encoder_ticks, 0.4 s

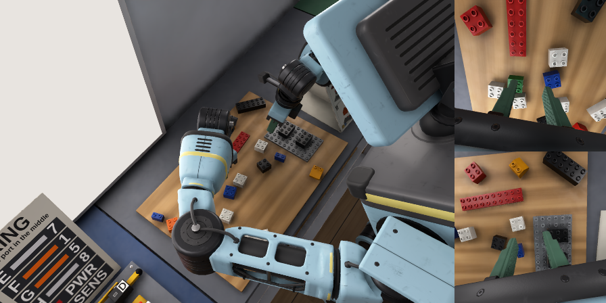R joints 111 27 -83 109 68 -91 72, 505 -68 843, 24 3 -97, 16 -99 0, 41. L joints 116 28 -93 89 -96 87 -35, 555 143 807, 0 7 -100, -99 12 1, 42. Torso joints 345. Base. Camera 154 535 1741, 37 -41 -83, -79 -61 -6
3309,2350,1101,3290,2826,1014,2867,41,3373,2368,984,3060,953,3042,1644,42,345,0,0,2048

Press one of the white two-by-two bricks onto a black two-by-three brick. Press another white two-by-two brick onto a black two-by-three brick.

3247,2297,1057,3218,2709,1084,2873,41,3343,2443,997,3036,953,3009,1716,42,345,0,0,2048
